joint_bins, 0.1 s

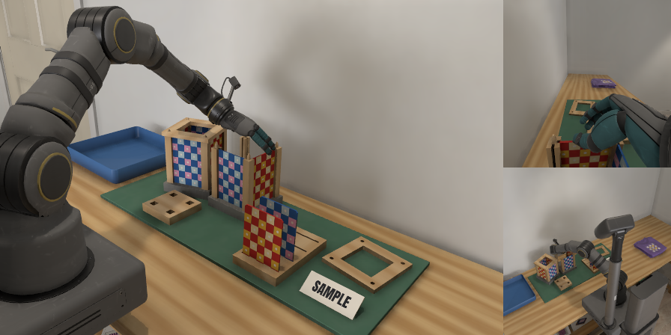R joints -24 48 -8 77 125 -74 -7, 594 -3 180, 58 -37 -73, -44 -89 10, 17, tips 13 24 105, 18 54 106, 4 54 106. Torso joints 574. Base. Camera -167 -582 559, 71 58 -41, 64 -77 3

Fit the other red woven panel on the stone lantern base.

133 137 129 107 136 112 122 55 128 128 128 128 128 128 128 128 128 128 128 128 128
